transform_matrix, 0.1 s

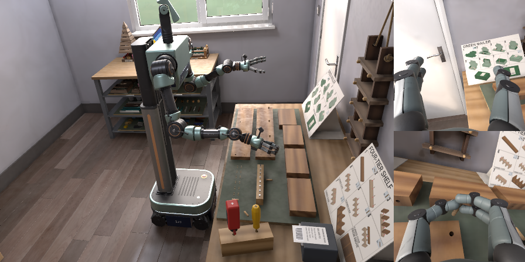R 675 -397 877, 95 -20 -26, -12 -95 28, 0, tips 0 -8 129, 12 2 128, -12 7 131. L 588 269 1088, 100 -3 1, -2 -97 -24, 126, tips 0 75 145, 12 -74 147, -12 -74 147. Base. Camera 607 -1720 1784, -22 83 -51, 98 19 -10
right matrix: 0.301 -0.122 0.946 0.675 0.238 -0.951 -0.199 -0.397 0.923 0.285 -0.257 0.877; gripper: 0.000; thumb: 0.000 -0.008 0.129; index: 0.012 0.002 0.128; middle: -0.012 0.007 0.131
left matrix: -0.018 -0.022 1.000 0.588 -0.239 -0.971 -0.025 0.269 0.971 -0.239 0.013 1.088; gripper: 0.126; thumb: 0.000 0.075 0.145; index: 0.012 -0.074 0.147; middle: -0.012 -0.074 0.147
base: 0.000 0.000 0.000

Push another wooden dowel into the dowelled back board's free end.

right matrix: 0.300 -0.121 0.946 0.675 0.238 -0.951 -0.197 -0.398 0.924 0.285 -0.256 0.877; thumb: 0.000 -0.004 0.127; index: 0.012 0.001 0.128; middle: -0.012 0.000 0.126
left matrix: -0.020 -0.022 1.000 0.588 -0.239 -0.971 -0.026 0.269 0.971 -0.240 0.014 1.088
